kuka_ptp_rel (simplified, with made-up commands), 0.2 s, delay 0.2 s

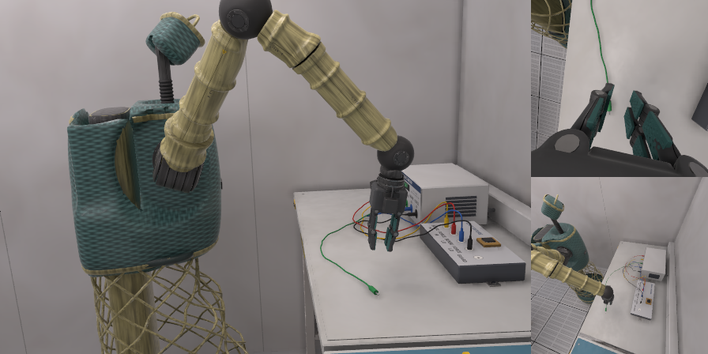R joints 160 33 -15 114 -30 -48 100, 567 -497 968, -12 11 -99, 97 -21 -14, 30. Torso joints 599. Base. Camera 110 -1640 1441, 14 96 -24, 99 -16 -5

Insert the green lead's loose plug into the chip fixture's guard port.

PTP_REL {A1 0.04, A2 0.74, A3 -1.44, A4 2.40, A5 -4.93, A6 5.00, A7 -2.68}
